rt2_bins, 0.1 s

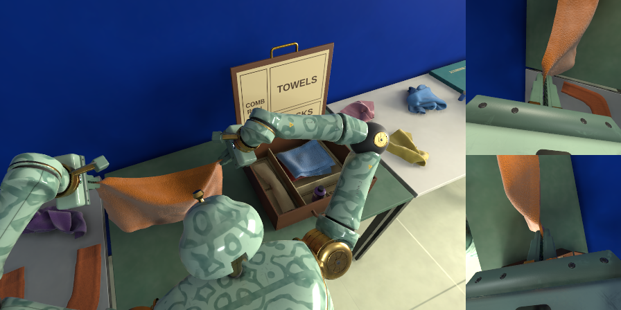R 467 -95 312, 38 40 -83, 91 -2 41, 3. L 467 249 391, 52 -15 -84, -83 15 -54, 4. Base. Camera -30 48 924, 62 -22 -75, -38 -92 -5

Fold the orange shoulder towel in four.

0 128 124 137 119 122 124 255 129 131 123 124 130 134 247 128 128 128
